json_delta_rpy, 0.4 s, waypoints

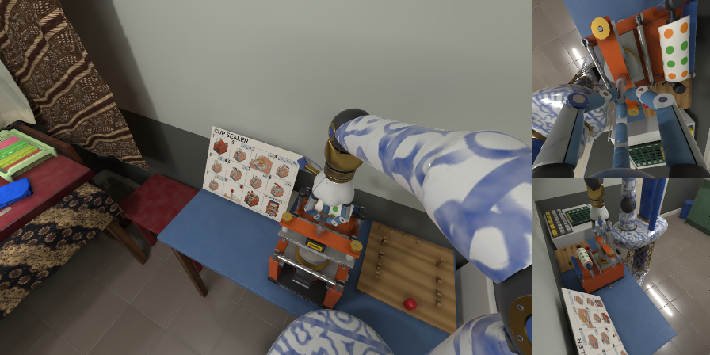R 376 141 1122, 0 0 -100, 51 -86 0, 13, tips 0 -14 145, 13 8 146, -13 8 146. Base. Camera 16 176 1605, 66 21 -72, 31 -95 0

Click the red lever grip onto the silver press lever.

{"arm": {"position": {"x": 3.9, "y": -29.2, "z": 34.8}, "rotation": {"roll": -0.1, "pitch": 0.3, "yaw": 0.0}, "grip": 0.37, "thumb": {"thumb_x": 0.0, "thumb_y": -20.6, "thumb_z": 1.1}, "index": {"index_x": 16.6, "index_y": 9.2, "index_z": 0.8}, "middle": {"middle_x": -17.4, "middle_y": 9.8, "middle_z": 0.8}}, "base": {"forward": -0.1, "left": -0.1, "turn_left": 0.0}}
